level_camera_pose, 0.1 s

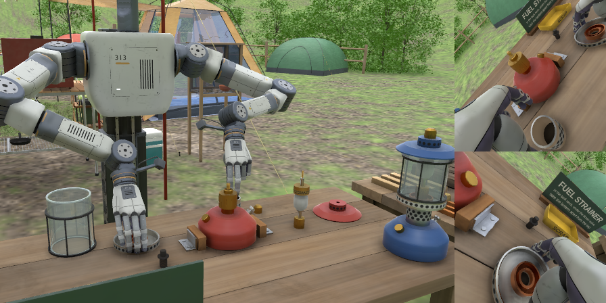R -221 507 1019, 2 100 -4, 38 -4 -92, 96, tips 15 -17 120, 22 110 123, 4 108 125, -13 102 122, -28 101 104. L 23 433 1228, 0 100 0, -12 0 99, 84, tips 15 3 124, 24 -96 126, 6 -96 126, -10 -40 66, -21 -39 60. Base. Camera 524, 1 26 97, 100 -2 0
R445627505502600496538496408096t500500500i500500500m500500500r500500500l500500500 L506608557500600500488500599084t500500500i500500500m500500500r500500500l500500500 B500500500

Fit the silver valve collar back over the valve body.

R445627505501600496538496408096t498505501i500493503m500497500r500497501 L506613557500600500486500599077t500495500i500503500m501504500l500501499
